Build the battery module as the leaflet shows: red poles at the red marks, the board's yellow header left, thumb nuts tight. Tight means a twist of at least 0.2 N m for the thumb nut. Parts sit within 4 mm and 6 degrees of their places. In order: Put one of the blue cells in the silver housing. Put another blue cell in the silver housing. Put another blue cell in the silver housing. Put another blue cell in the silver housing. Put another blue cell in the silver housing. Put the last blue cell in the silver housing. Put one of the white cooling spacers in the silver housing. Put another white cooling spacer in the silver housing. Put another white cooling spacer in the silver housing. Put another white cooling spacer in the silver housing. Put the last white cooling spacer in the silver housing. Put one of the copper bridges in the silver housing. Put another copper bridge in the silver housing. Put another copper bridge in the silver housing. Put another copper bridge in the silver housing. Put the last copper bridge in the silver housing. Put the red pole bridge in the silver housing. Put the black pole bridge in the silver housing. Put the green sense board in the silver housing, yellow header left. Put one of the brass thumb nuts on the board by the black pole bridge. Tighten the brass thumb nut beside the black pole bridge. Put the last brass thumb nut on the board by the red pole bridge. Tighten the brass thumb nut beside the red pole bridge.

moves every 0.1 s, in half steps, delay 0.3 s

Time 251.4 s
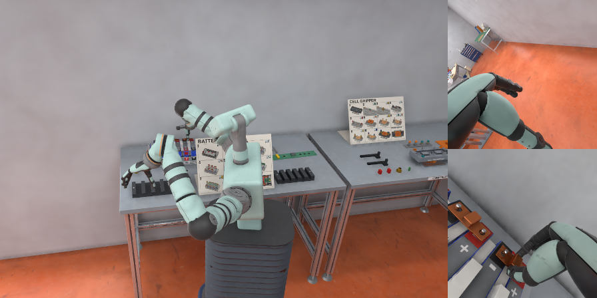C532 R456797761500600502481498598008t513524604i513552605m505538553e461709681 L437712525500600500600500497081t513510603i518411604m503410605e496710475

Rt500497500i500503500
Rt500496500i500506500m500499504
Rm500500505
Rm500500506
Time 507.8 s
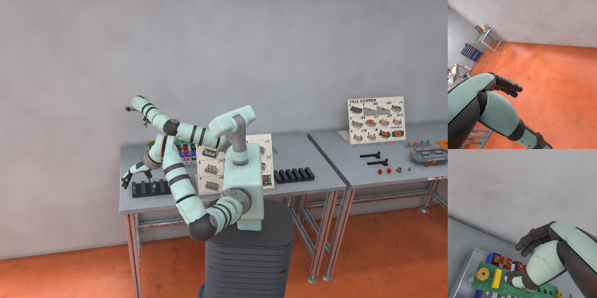C532 R402762735500600500520500598034t512516604i520563605m506562605e450726659 L437712524500600500600500497081t513510603i518411604m503410605e496711474

hold
hold
hold
hold
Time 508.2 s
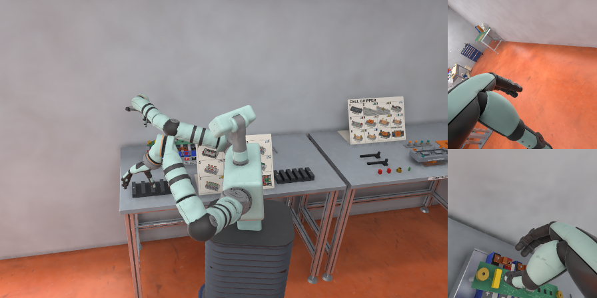C532 R402762735500600500520500598034t512516604i520563605m506562605e450726659 L437712524500600500600500497081t513510603i518411604m503410605e496711474

done
